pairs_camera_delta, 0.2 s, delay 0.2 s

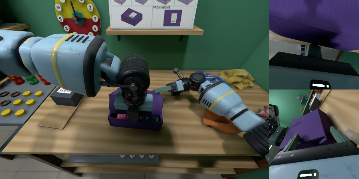R 107 8 534, -97 23 5, 6 4 100, 106. L -2 112 389, 0 70 71, 100 5 -5, 0. Base. Head 0 43. Camera 1249, 0 -73 -68

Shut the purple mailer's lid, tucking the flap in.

R: position x=+0 y=+8 z=+0 rotation rx=+7.3 ry=+0.4 rz=-5.7 grip=-1 | L: position x=+3 y=-6 z=+34 rotation rx=+13.4 ry=+0.8 rz=-1.0 grip=+4 | base forward=+0 left=+0 turn_left=+0.0 | head pan=-0.2 tilt=-0.1
